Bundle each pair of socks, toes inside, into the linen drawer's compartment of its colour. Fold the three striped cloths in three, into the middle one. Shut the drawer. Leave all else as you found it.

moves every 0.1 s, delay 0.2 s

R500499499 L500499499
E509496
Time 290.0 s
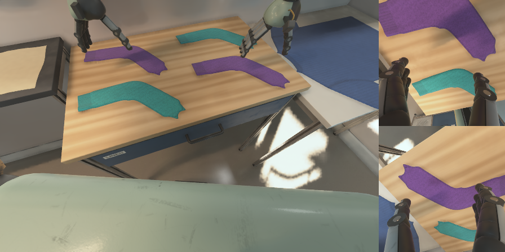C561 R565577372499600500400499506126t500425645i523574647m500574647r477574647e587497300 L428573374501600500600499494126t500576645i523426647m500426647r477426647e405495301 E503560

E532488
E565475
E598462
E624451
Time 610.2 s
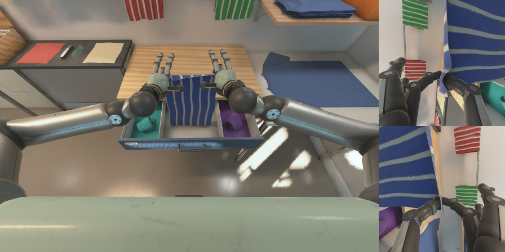C558 R525595376479530593500405531000t500492643i523578645m500504643r477578645e621581289 L476597376520530593500595470000t500507642i523422645m500495644r477422645e380580293 E500557

hold
R499499500 L500499500
R499495504501500500500 L500495504
R500491508502500500500 L500492508501500500500
R500490510503500500500 L500491510502500500500
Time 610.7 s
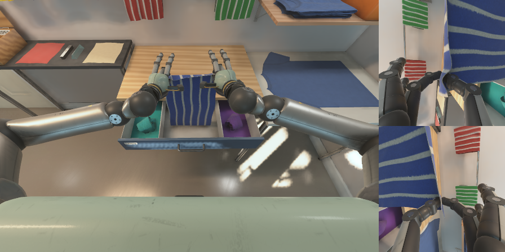C558 R525594377479530593500405531000t500492643i523578645m500504643r477578645e621581289 L476596377521530593500595470000t500507642i523422645m500495644r477422645e380580293 E500557

R500490510503500500500e497495506 L500490510503500500500
R500490510502500500500 L500489510503500500500
R500491509502500500500 L500491509502500500500
R499494505 L500494505
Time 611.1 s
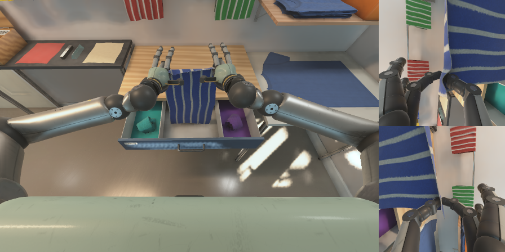C558 R525590382479527594500404527000t500492643i523578645m500504643r477578645e620580291 L477592382520526594500596473000t500507642i523422645m500495644r477422645e381580294 E500557

hold
hold
hold
hold
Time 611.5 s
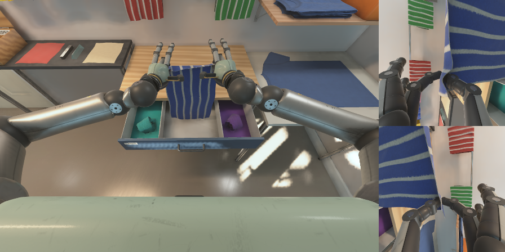C558 R525588384479526594500404526000t500492643i523578645m500504643r477578645e619580292 L477591383520526594500596474000t500507642i523422645m500495644r477422645e381580295 E500557

hold
hold
hold
hold
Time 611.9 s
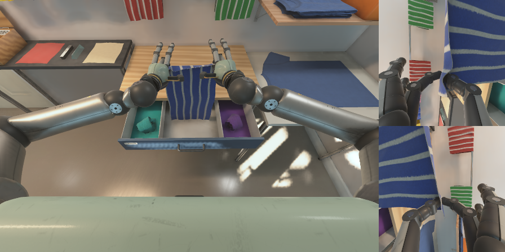C558 R525588384479526594500404526000t500492643i523578645m500504643r477578645e619580292 L477591383520526594500596474000t500507642i523422645m500495644r477422645e381580295 E500557

hold
hold
hold
hold
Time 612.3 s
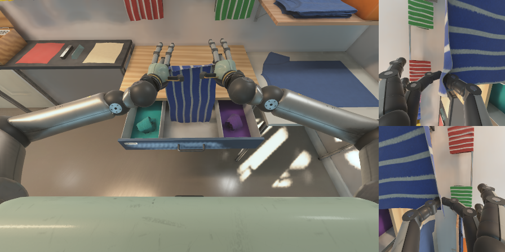C558 R525588384479526594500403526000t500492643i523578645m500504643r477578645e619580292 L477591383520526594500596474000t500507642i523422645m500495644r477422645e381580295 E500557

hold
hold
hold
hold
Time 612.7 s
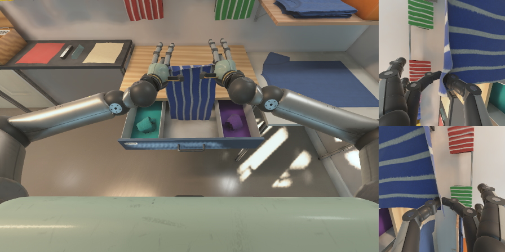C558 R525588384479526594500403526000t500492643i523578645m500504643r477578645e619580292 L476591383520526594500596474000t500507642i523422645m500495644r477422645e381580295 E500557

hold
hold
hold
hold
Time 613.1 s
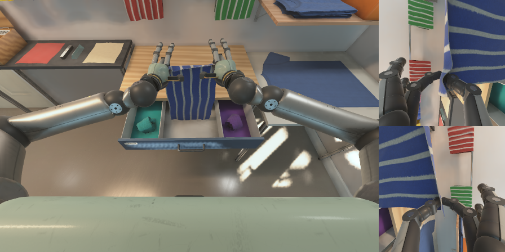C558 R525588384479526594500403526000t500492643i523578645m500504643r477578645e619580292 L476591383520526594500596474000t500507642i523422645m500495644r477422645e381580295 E500557

hold
hold
hold
hold
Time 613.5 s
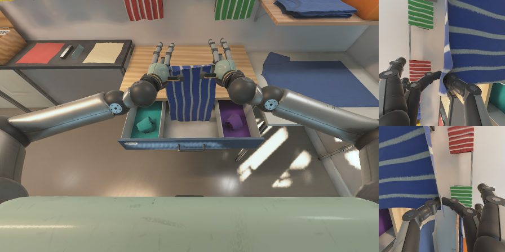C558 R525588384479526594500403526000t500492643i523578645m500504643r477578645e619580292 L477591383520526594500596474000t500507642i523422645m500495644r477422645e381580295 E500557

hold
hold
hold
hold
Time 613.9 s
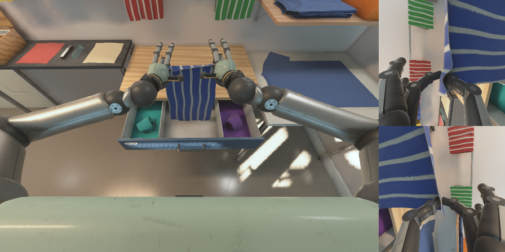C558 R525588384479526594500403526000t500492643i523578645m500504643r477578645e619580292 L477591383520526594500596474000t500507642i523422645m500495644r477422645e381580295 E500557

hold
hold
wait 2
R500499505501500500500 L500499505501500500500e502497504
R500498510 L500499511
